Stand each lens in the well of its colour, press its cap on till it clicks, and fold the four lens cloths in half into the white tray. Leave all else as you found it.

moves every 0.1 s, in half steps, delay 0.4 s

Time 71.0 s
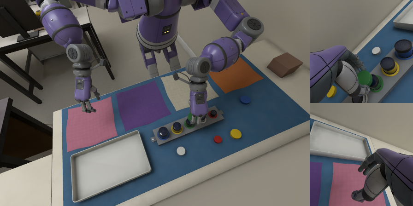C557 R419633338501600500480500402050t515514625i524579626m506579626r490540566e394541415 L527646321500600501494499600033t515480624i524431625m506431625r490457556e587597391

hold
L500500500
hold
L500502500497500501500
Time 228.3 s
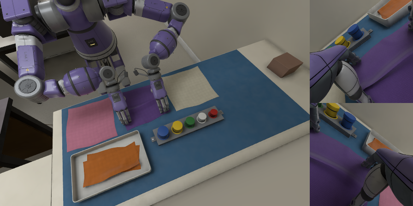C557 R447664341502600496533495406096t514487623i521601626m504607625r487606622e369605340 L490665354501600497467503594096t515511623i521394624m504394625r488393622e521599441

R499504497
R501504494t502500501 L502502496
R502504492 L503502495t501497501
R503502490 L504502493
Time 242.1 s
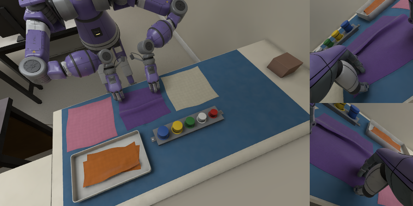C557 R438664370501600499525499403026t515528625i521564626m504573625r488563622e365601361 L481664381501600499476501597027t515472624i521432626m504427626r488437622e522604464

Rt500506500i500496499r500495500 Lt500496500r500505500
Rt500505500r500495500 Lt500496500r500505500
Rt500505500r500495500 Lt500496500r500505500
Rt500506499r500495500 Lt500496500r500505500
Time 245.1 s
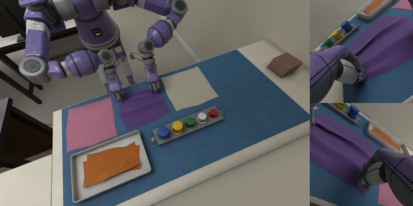C557 R438664370501600499524499403000t513545625i522552626m504561626r487548622e365601361 L481664381500600499476501597000t516449622i521435625m504434624r488438622e522604464

R500482500t501480498i500516500m500515499r500516500
R501482498t500483500i500517500m500516500r500517500
R501488498t499491501i499511499m500511500r500513500 Lt501491496
hold
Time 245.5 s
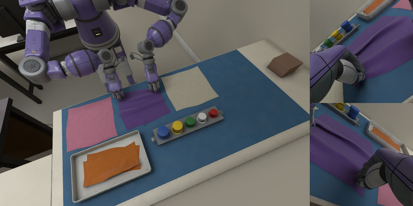C557 R438663370501600499525499403002t515539625i521555626m504556626r487555622e365600361 L481664381500600499476501597000t516449622i521435625m504434624r488438622e522604464

hold
hold
R502500501502500501500
R502500501504500502500
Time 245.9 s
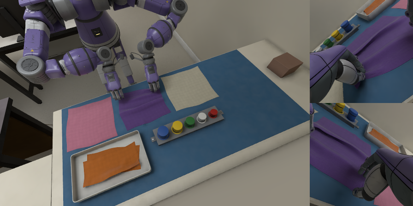C557 R438660370501600499524499403038t515520624i521573625m504573625r487574622e365599361 L481664381500600499476501597000t516448622i521435625m504434624r488438622e522604464

hold
hold
hold
hold
hold
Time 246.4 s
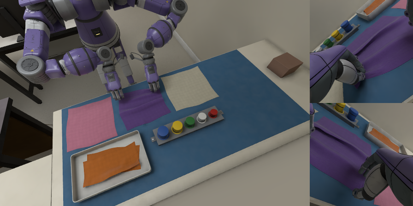C557 R438660371500600500524500403040t515519624i521574625m504574625r487575622e365599361 L481664381500600499476501597000t516448622i521435625m504434624r488438622e522604464

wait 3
R500506500
R500512500
R500516500
R500516500
hold
hold
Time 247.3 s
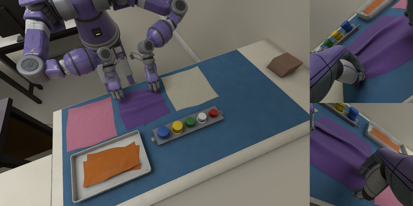C557 R438661370500600501524501403040t515519624i521574625m504574625r487575622e365599361 L481664381500600499476501597000t516448622i521435625m504434624r488438622e522604464

hold
R500502500
R500504500
hold
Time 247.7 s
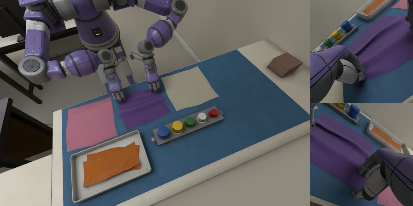C557 R438663370500600501524501403040t515519624i521574625m504574625r487575622e365600361 L481664381500600499476501597000t516448622i521435625m504434624r488438622e522604464

R500504500
R500506500
R500506500
R499506502
Lt501491496
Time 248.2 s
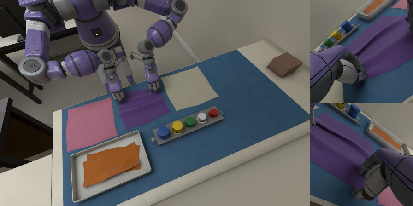C557 R438664370500600501524501403040t515519624i521574625m504574625r487575622e365600361 L481664381500600499476501597000t516448622i521435625m504434624r488438622e522604464

Rm501501501
hold
Ri500501500
Ri500501500m500501501
Ri500501501
hold
Rm500502502
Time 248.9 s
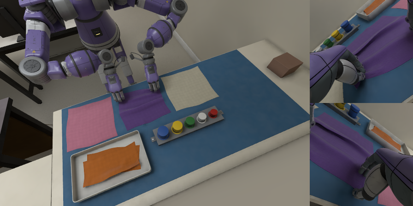C557 R438664370500600500524500403040t515519624i521574625m504574625r487575622e365601361 L481664381500600499476501597000t516448622i521435625m504434624r488438622e522604464

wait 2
Rt500504500i500494500m500495500r500495500
R500504500
Rt500504500i500493499m500495500r500495500
Rt500503500i500492499m500494499r500494500
Rt500503501i500494500m500499500r500495500
Rt500503500i500496500r500494500
Rt500504500i500495500r500494500
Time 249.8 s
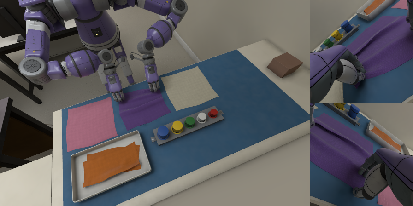C557 R438664370500600500524500403035t515522624i521572626m504572626r487571622e365600361 L481664381500600499476501597000t516448622i521435625m504434624r488438622e522604464

Rt500505500i500494500r500494500
R501506503i500494500r500494500
Rt499504500i500493500r500494500
Rt499505500i500497499r500494500
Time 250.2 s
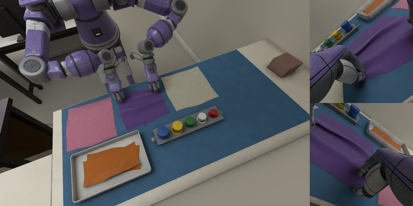C557 R438664370500600500524500403027t516526624i521564626m504571625r487564622e365600361 L481664381500600499476501597000t516448622i521435625m504434624r488438622e522604464

R498506504t500505500r500494500
Rt500505500r500494500
R498504504t500506500r500494500
R499504502t500506500r500495499
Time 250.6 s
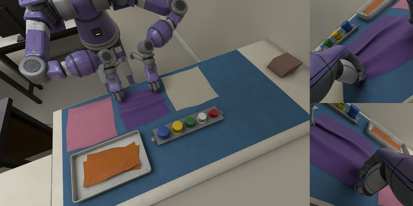C557 R438664370501600500524500403020t515531625i521560627m504571625r487556622e365600361 L481664381500600499476501597000t516448622i521435625m504434624r488438622e522604464

Rt500506499
Rt500508499
Rt500507498i500499499r500511500
Rt501511496i500495498m500496499r500512500
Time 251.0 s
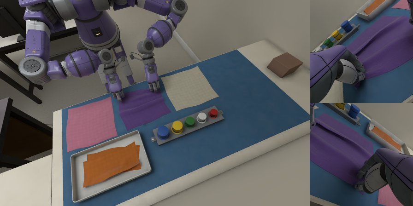C557 R438664371500600500524500403015t515535625i521558625m504573626r487549622e365600361 L481664381500600499476501597000t516448622i521435625m504434624r488438622e522604464

Rt502517493i500491497m500494498
Rt502517493i499490497
hold
R500504500t503512495
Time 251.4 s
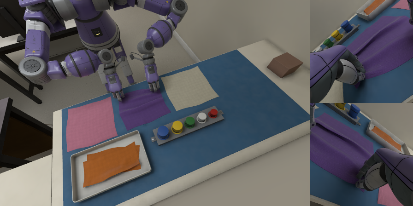C557 R438664371500600500525500403011t515539625i521558625m504572626r487549621e365600361 L481664381500600499476501597000t516448622i521435625m504434624r488438622e522604464

hold
R498506499
hold
hold
R498504499501500503500i500491497
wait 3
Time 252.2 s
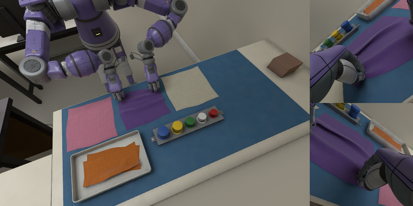C557 R438664371501600500525500403002t514546622i520557625m503568624r487559621e365601361 L481664381500600499476501597000t516448622i521435625m504434624r488438622e522604464

hold
hold
R500506500
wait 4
R497502501 L500498500
R497498501 L500496500
R500494500 L501490498
R500488500 L501486498
R500482500 L500480500
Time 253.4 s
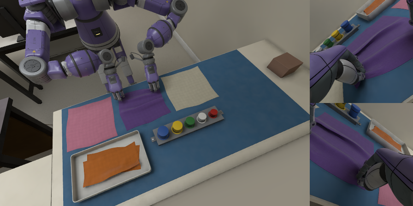C557 R438664371500600500525500403001t514546622i521557625m504568624r487559621e366600361 L481664381500600499476501597000t516448622i521435625m504434624r488438622e522604464

R500480500 L500480500
R500480500 L500482500i499509497
R500484500t503507497i499492497 L500486500
R500490500t501494504i500496501m500498502r500496500 L500490500
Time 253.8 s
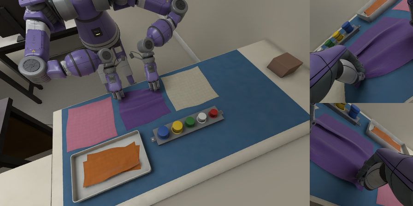C557 R438662371499600501525501403000t514550621i521556625m504567624r487559621e366600361 L481662381500600499476501597000t515448621i521435625m504434624r488438622e523604464

R500496500t501493504
Ri500494500m500497501r500495500
Rm500495500r500495500 L500500500
Rm500495500
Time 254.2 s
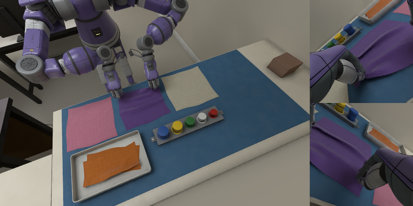C557 R438659371500600501525501403000t513551621i521556625m504566624r487559621e365598361 L481658381500600499476501597000t515448621i521436625m504434624r488438622e523602464

Rm500495500
Rm500495500
Rt502500500m500495500 Lm500501499
Rt502497500i499500499m500495500r500502500
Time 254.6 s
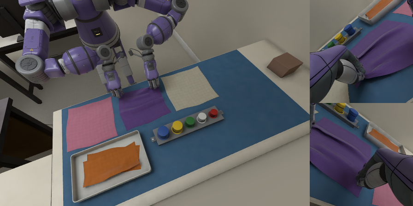C557 R438658371500600501525501403000t513544624i522553626m504562625r487553621e366597360 L481658381500600499476501597000t514447621i521436625m504434624r488438622e523602464

R501500498t502492500i500506499m500502500r500508500
R502500496t501487500i500511500m500509500r501509500
R502500492t501483500i500517500m500515500r501512500
R503500490t500482500i500520500m500516500r501513500
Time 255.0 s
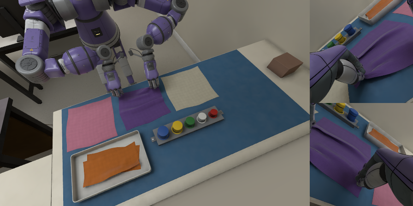C557 R438659371499600501525501403000t514543625i521552626m504556626r487551621e366597360 L481658381500600499476501597000t514447621i521436625m504435624r488438622e523602464

R505500487t500481500i500519500m500517500r500516501
R505502485498500499500t500482500i500518499m500518500r500520501
R506504483t500485500i500515500m500516500
R506506480r500513499
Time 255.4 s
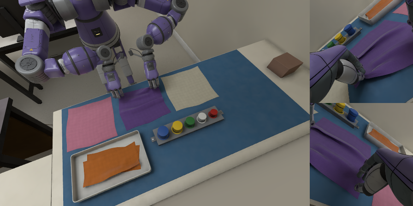C557 R438659370499600501525501403023t515528625i521565626m504566625r488563621e365597360 L481658381500600499476501597000t514447621i521436625m504435624r488438622e523602464

R505508482i500504500
R504512488
R503514495
R501512498498500499500
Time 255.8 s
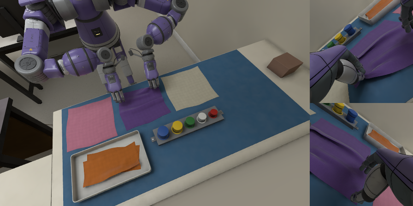C557 R439659367500600500525500403061t515509625i521585626m504585626r488582622e365597360 L481658381500600499476501597000t514447621i521436625m504435624r488438622e523602464

R500510500
R499508502
hold
hold
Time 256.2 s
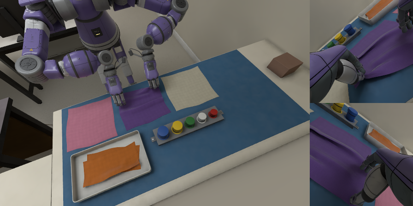C557 R440661364500600500525500403070t515505625i521589626m504589625r488589621e365597360 L481658381500600499476501597000t514447621i521436625m504435624r488438622e523602464

hold
R500502500
R500504500
R500506500
R501508498
R501508498
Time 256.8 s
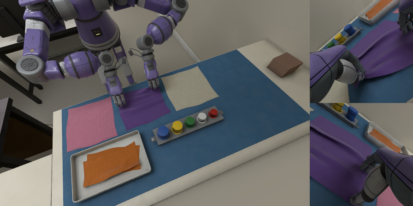C557 R440663364500600499525499403070t515505625i521589626m504589625r488589621e365598361 L481658381500600499476501597000t514447621i521436625m504435624r488438622e523602464

R500508500
R499508502
Rt500502500m501499500r500498500
Rt501507500i500497500m501498500r500495500
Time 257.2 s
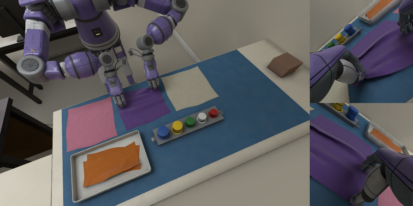C557 R440664364500600499525499403070t515505625i521589626m504589625r488589621e365599361 L481658381500600499476501597000t514447621i521436625m504435624r488438622e523602464

Rt501512500i500494500m501496500
hold
R500508500t501509500r500497500
Rt501506500m500495500r500497500
Rt501505500i500501500
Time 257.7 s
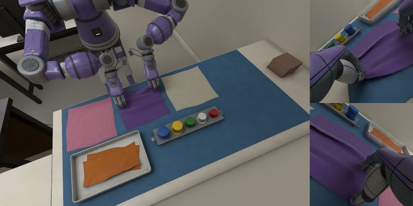C557 R440664364500600499525499403070t515504625i521589626m503589625r488588621e365599361 L481658381500600499476501597000t514447621i521436625m504435624r488438622e523602464

Rt501504500m500496500
Rt501509500i500499500m500495500
R500506500502500501500t501512500i500497500m500494500
hold
Rt501511500i500496500m500493500r500498500
Rt501510499i500495499m501492499r500496500
